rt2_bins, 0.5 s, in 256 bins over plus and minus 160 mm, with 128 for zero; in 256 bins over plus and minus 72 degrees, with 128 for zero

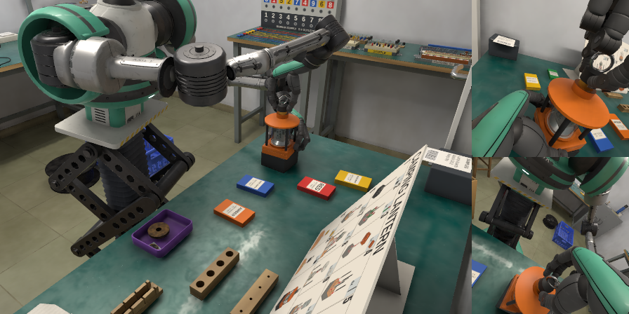R 443 84 181, -1 1 -100, -93 36 1, 23, tips 15 27 125, 24 66 126, 6 65 126, -10 40 66, -22 39 59. L 444 98 59, -17 -82 -55, -98 20 0, 70, tips 15 -5 125, 24 -90 126, 6 -91 125, -10 -43 56, -22 -42 51. Base. Camera 616 -802 561, -28 81 -52, 95 32 -1

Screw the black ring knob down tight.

0 127 128 128 128 128 46 246 130 148 120 126 119 124 128 120 123 128 128 124 129 129 125 128 128 128 128 128 128 107 128 128 128 128 128 128 128 128 128 128 128 128 128 128 128 128 128 128
